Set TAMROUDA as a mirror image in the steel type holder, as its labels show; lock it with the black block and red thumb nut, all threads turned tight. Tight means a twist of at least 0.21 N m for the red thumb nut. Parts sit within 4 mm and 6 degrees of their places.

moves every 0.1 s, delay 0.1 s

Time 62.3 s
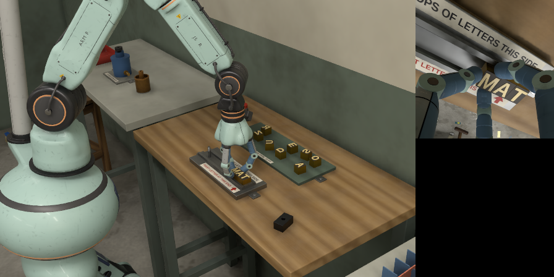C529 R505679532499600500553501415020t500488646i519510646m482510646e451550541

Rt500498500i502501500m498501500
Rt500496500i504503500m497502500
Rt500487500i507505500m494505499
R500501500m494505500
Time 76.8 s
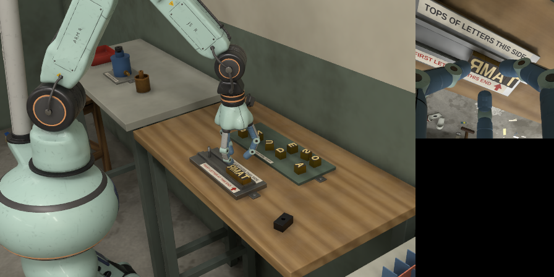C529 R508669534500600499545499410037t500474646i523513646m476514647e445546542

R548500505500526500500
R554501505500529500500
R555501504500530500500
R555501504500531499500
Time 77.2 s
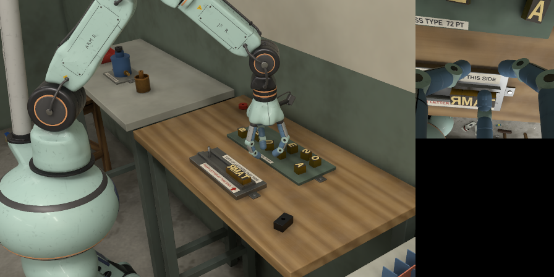C529 R532669537499600500501500400036t500474647i522513647m477513646e461557542

R555501505500531499500
R551501505500528499500
R547503504500525499500
R535507503500519499500
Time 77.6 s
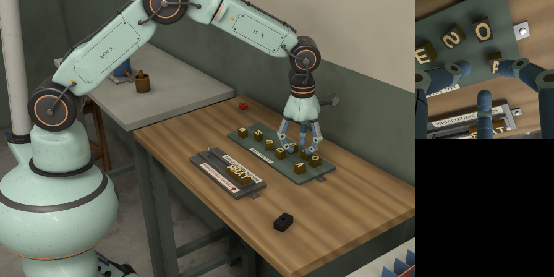C529 R554670539499600500459500409036t500474647i522513647m477513646e474573542

R522511502500512499500
R511510501500506499500
R504507500500502499500
hold
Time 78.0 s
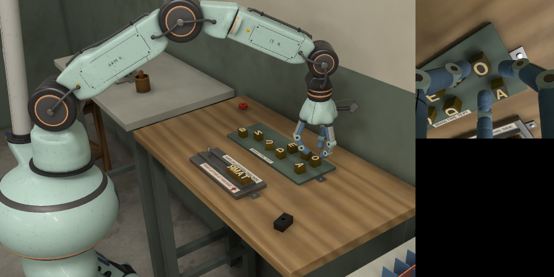C529 R560673540500600500449500414036t500474647i522513647m477513646e479580542

R500501500
hold
hold
R499502500
R499504500
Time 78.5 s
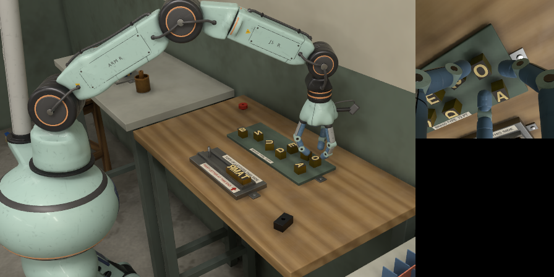C529 R560674540500600500449500414036t500474647i522513647m477513646e479580542

R499507501
R499510501
R500511501
R500511500
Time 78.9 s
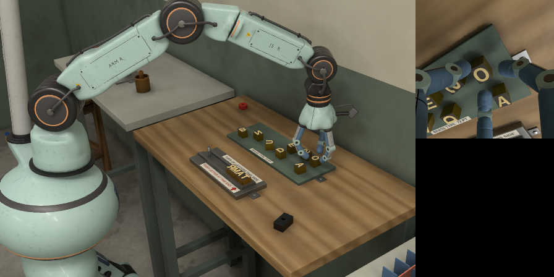C529 R560678540500600500449500414036t500474647i522513647m477513646e480582542

R500508500
R500505500
hold
hold
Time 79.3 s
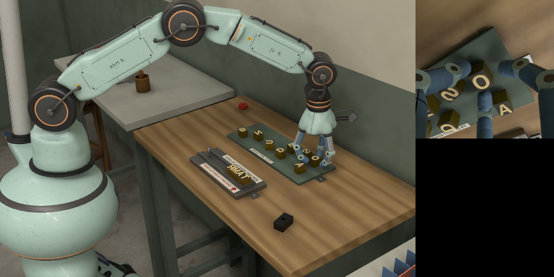C529 R560680540500600500449500414036t500474647i522513647m477513646e480583542

R500500500t500506500i495497500m504498500
hold
Rt500506500
Rt500500499i495497499
Ri495497500m499500500
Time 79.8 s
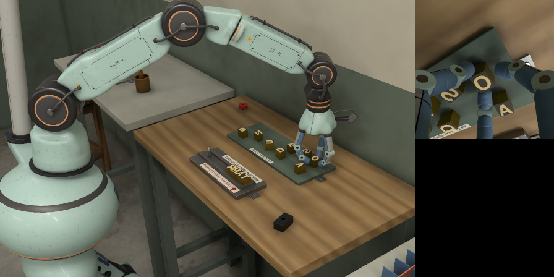C529 R560680540500600500449500414027t500479647i518510647m480512647e480583542

hold
Ri496498500
Ri495497500
hold
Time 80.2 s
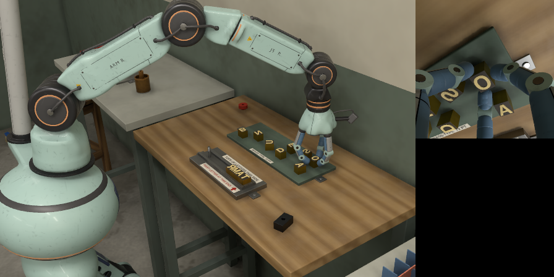C529 R560680540500600500449500414025t500477646i513507647m479512647e480583542

Ri495497500
Rt500502500i497498498m504498499
Rt500503499i496498497m505497498
Ri498499497
